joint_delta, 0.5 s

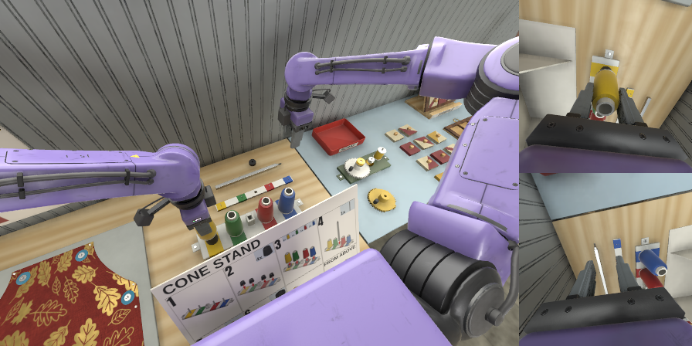R joints 140 52 32 103 -39 -84 -34, 500 -317 172, 0 0 -100, -100 0 0, 38. L joints 132 13 56 116 -39 -67 9, 367 8 144, 0 0 -100, 100 0 0, 43. Torso joints 709. Base. Head -25 54. Camera 117 -31 636, 53 -25 -81, -42 -91 0

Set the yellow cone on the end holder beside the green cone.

L465471468496442556505490 B500500500
